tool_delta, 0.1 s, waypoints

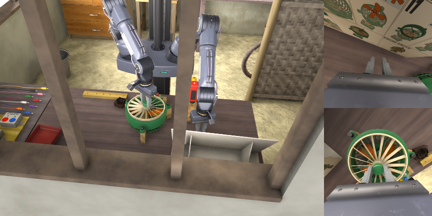R -68 935 1043, 0 100 0, -72 0 69, 31. L 200 993 913, 0 100 0, -99 0 -16, 20. Base. Camera 1085, 1 68 73, 100 -1 0

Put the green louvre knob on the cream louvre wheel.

R500500501500500602492 L500500500500500500500 B500500500
